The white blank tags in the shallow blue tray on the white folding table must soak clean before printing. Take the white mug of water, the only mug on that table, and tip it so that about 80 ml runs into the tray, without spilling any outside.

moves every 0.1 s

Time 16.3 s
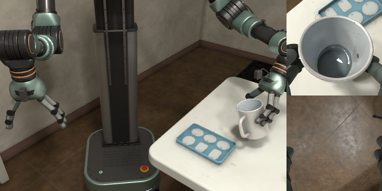C533 R424620401500600500599500511126t500425646i512574647m488574647e415588476 L589631430448580469475520595072t500546645i512457647m488457646e587574520

L521494562510500524500
L519496562507500518500
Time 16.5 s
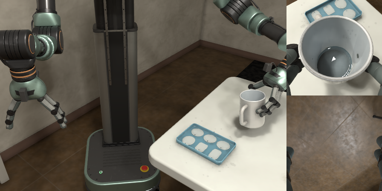C533 R424621401500600500599500511126t500425646i512574647m488574647e415588476 L593630442435571475472509596072t500546645i512457647m488457646e591570524

L518499564505500511500
L519504564503500506500
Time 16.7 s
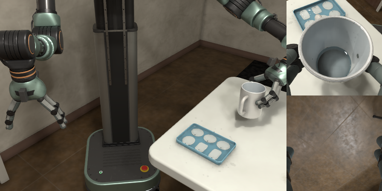C533 R424621401500600500599500511126t500425646i512574647m488574647e415588476 L597630455429566477471502596072t500546645i512457647m488457646e594566530

L518509561
L515518552
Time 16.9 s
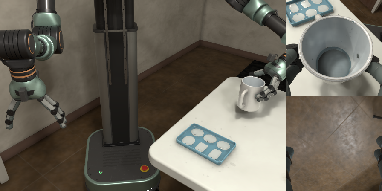C533 R424620401500600500599500511126t500425646i512574647m488574647e415588476 L601632468427565477471501596072t500546645i512457647m488457646e597562537

L510526536
R499500500 L504524520
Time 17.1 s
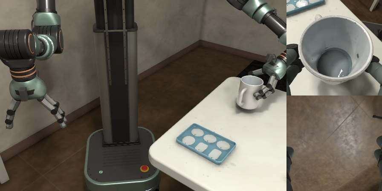C533 R424620401500600500599500511126t500425646i512574647m488574647e415588476 L604638476427565477471501596072t500546645i512457647m488457646e596563539

L500514508
L499504502
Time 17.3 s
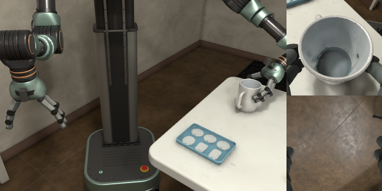C533 R424621401500600500599500511126t500425646i512574647m488574647e415587476 L604642478427564477471501596072t500546645i512457647m488457646e595565538

hold
hold
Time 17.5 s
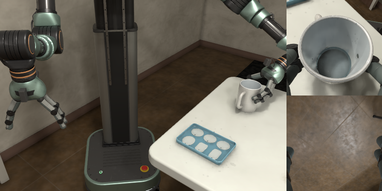C533 R424621401500600500599500511126t500425646i512574647m488574647e415587476 L604642478427565478471501596072t500545645i512457647m488457646e595565537

hold
hold
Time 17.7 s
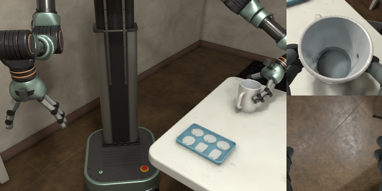C533 R424621401500600500599500511126t500425646i512574647m488574647e415588476 L604642478427565478471501596072t500545645i512457647m488457646e595565537

hold
L498500501t500476497i500519498m500520498
